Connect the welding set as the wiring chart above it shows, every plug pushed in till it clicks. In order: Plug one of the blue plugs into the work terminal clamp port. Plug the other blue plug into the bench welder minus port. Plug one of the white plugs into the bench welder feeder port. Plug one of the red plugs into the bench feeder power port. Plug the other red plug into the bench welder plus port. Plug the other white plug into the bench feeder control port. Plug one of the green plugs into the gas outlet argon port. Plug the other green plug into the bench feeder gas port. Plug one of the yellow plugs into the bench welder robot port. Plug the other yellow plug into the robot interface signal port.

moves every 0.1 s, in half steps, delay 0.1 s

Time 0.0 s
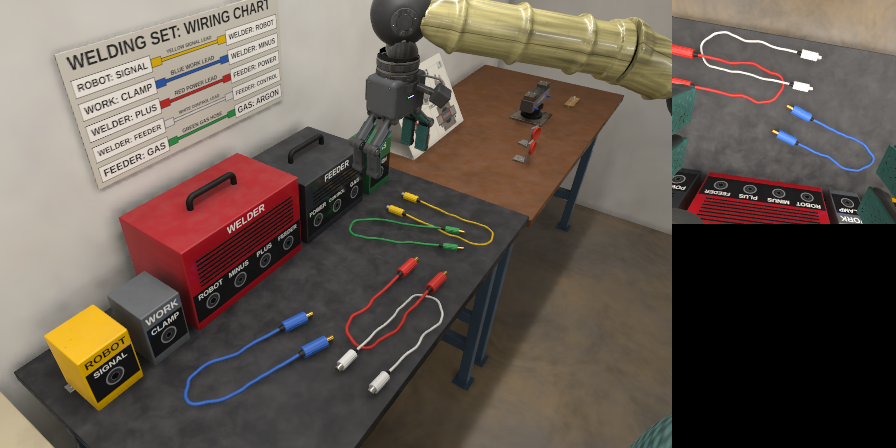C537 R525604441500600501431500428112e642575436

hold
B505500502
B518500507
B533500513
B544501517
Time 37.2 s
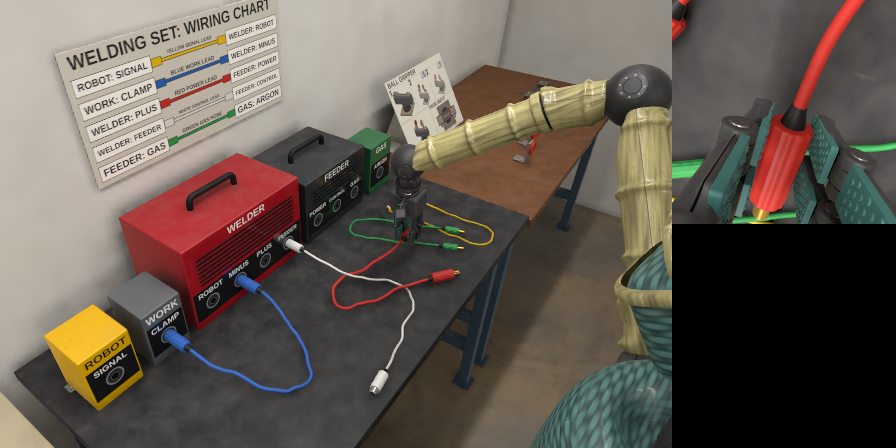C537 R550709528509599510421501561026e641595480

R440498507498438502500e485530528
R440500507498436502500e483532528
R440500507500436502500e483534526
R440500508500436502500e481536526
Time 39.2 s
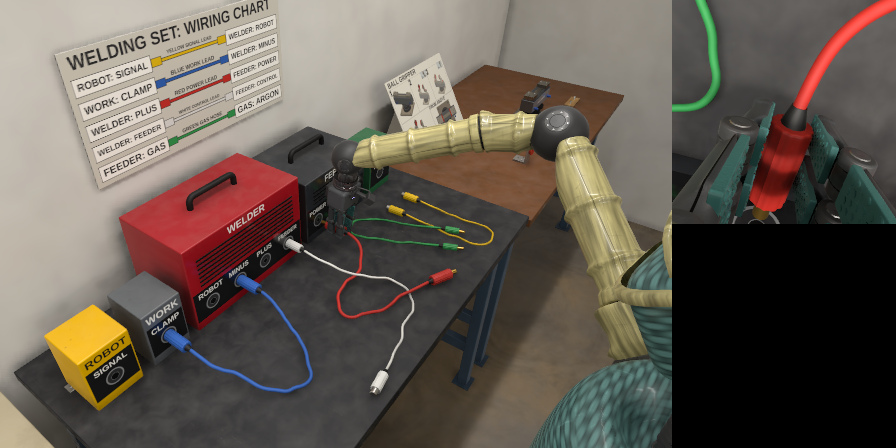C537 R504713540490599508441500419026e618623498

R484496510
R484498512
R489498506
R495498503500500502500
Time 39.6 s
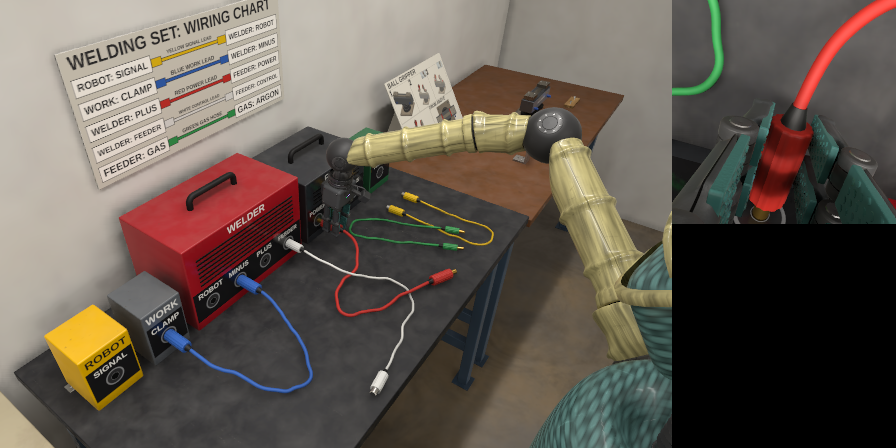C537 R501713542490599507441500419026e615624498

R498500500
hold
R498500500
R489498506
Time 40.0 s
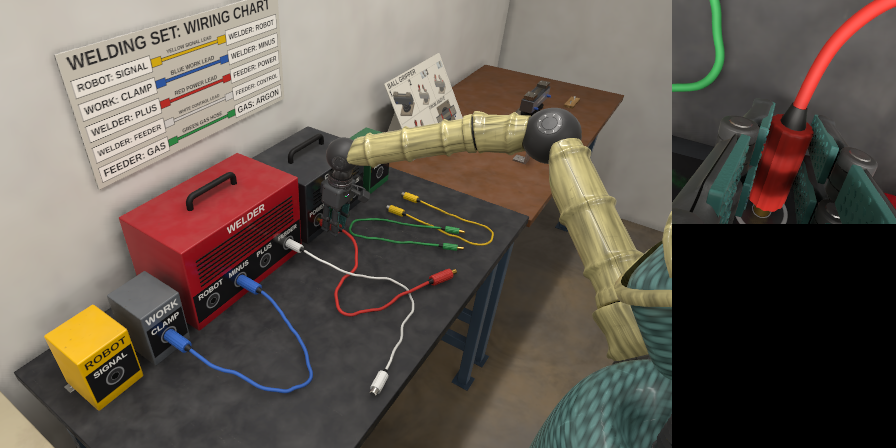C537 R500713542490599507441500419026e615624498

R480498512
R475500518
R477500515e478514503
R480500512
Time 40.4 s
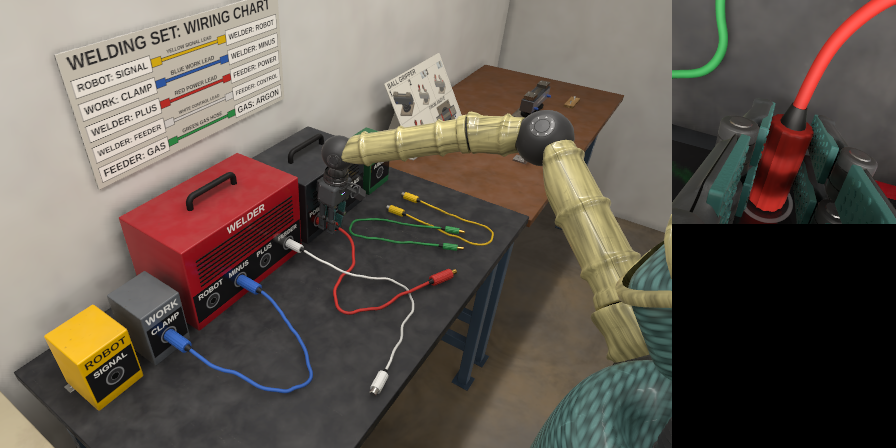C537 R497713544490599507441500419026e611625497

R488500509
R497500505
R502500498
R501500496
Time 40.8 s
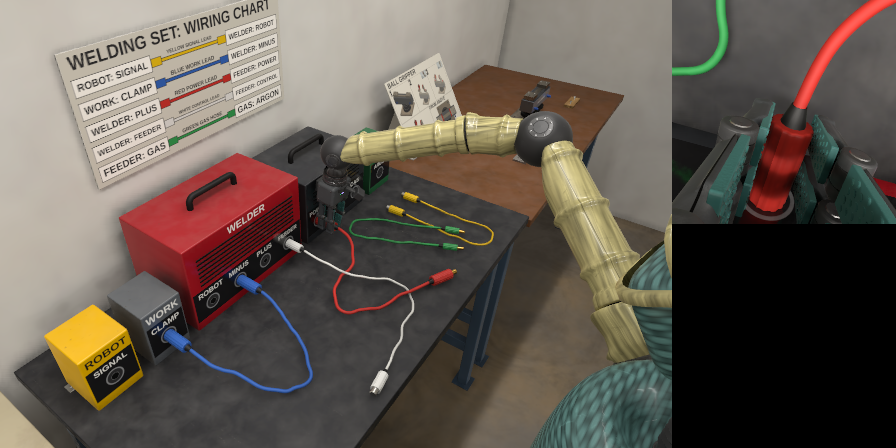C537 R497713544491599507441500419026e611626498

R504498497
hold
R501498496
R499498496500498500512
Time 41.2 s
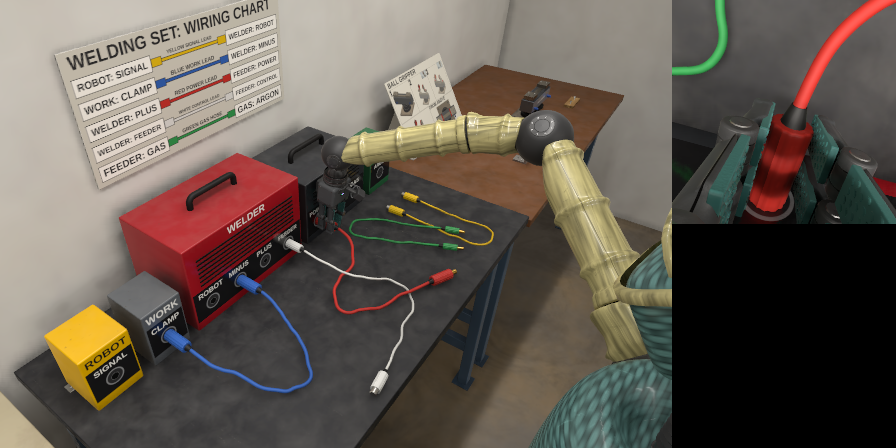C537 R497713544490599508441500419026e611625498

hold
R498498498500500500500
hold
hold
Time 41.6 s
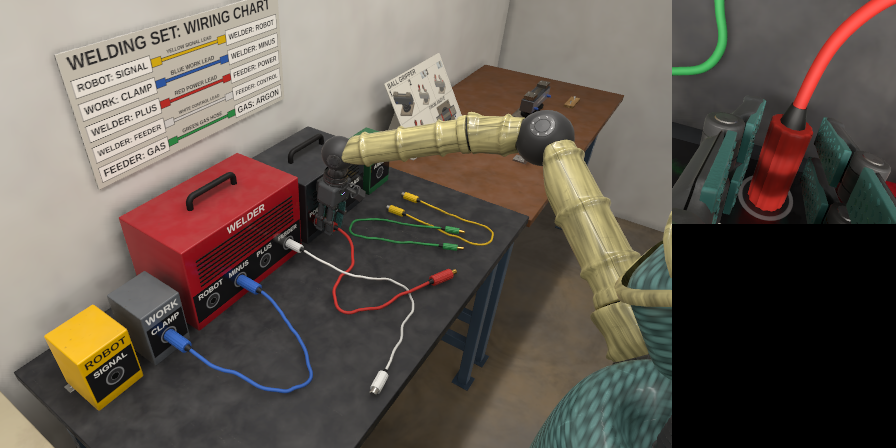C537 R497713544490599508441500419038e611625498

hold
hold
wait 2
R507478494500500500512
R518456486500504500500
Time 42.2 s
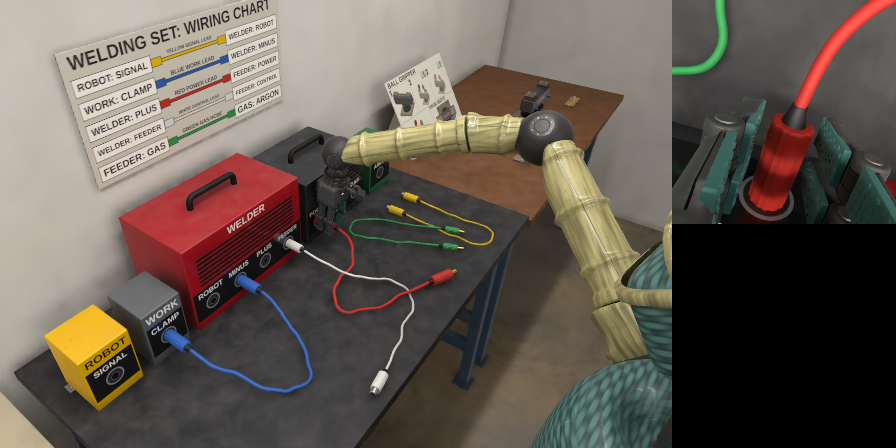C537 R497713544490599507441500419038e611625498

R537446474500520500500e543462489
R555452462500540498500e556452482
R567468459500554498500e557448478
R571482456498562498500e554448474
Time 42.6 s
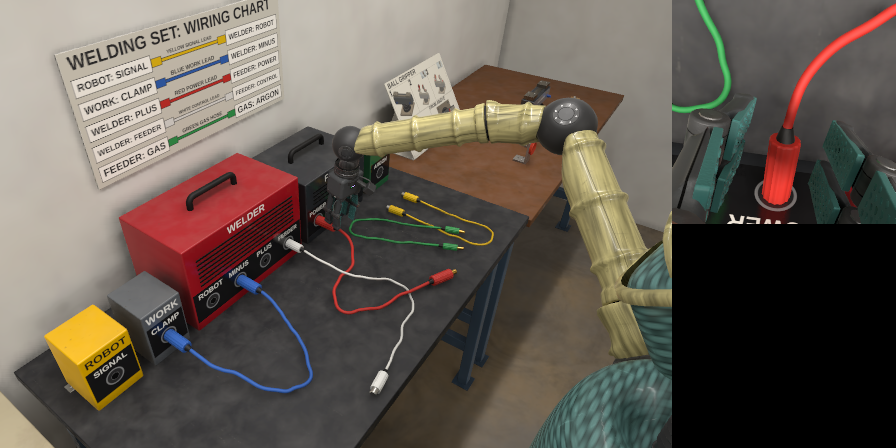C537 R505703539491599509429500429050e620617495

R572492454498564498500e550450473
R574498454498564498500e547454472
R574502456498564498500e543456471
R574504456497564496500e539458469
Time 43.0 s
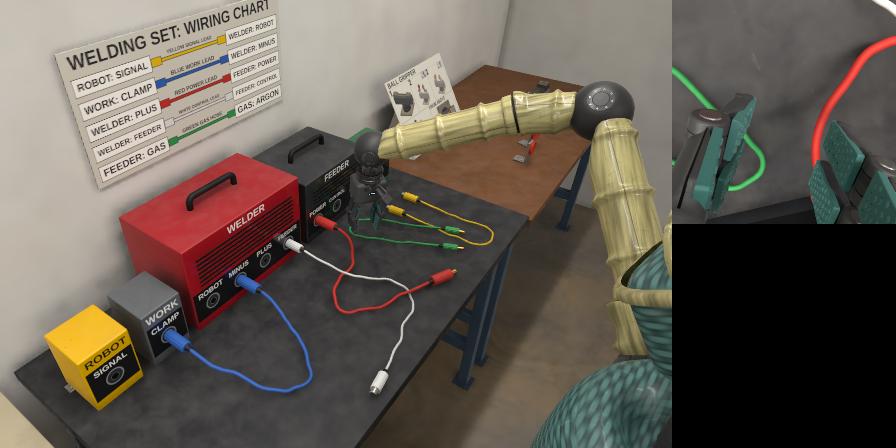C537 R522701529496599512403499475050e632606489

R572506456497564496500e536458468
R572508454498566498500e536460466
R572510454498566498500e533462464
R572514454498564498500e529464465
